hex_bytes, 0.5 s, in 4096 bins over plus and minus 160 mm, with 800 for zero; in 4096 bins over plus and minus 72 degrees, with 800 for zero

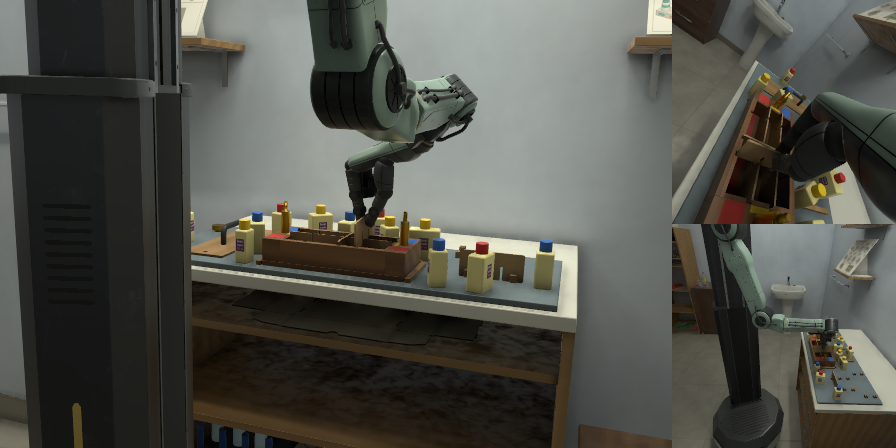R 59 216 1197, -8 99 13, -84 -13 52, 0, tips 20 45 149, 22 61 150, 8 54 76, -13 52 67. Base. Camera 327, 1 19 98, 100 -3 0

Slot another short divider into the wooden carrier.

7DB7FC88B81D86380BFF4800800800800800800800800800800800800800800800
